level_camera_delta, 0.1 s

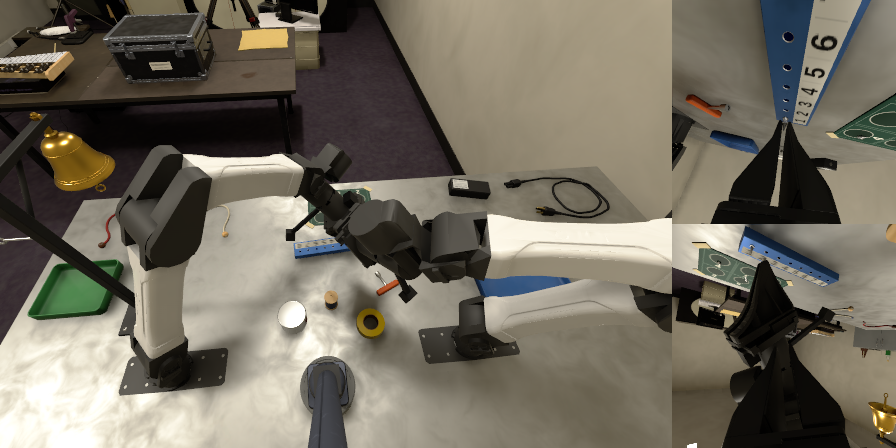R 40 482 327, -47 52 71, -68 30 -67, 12. L 29 599 411, 63 77 -6, -1 9 100, 6. Camera 1437, 0 80 60, 100 0 0

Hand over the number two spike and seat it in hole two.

R500500500 L500500500500501500499
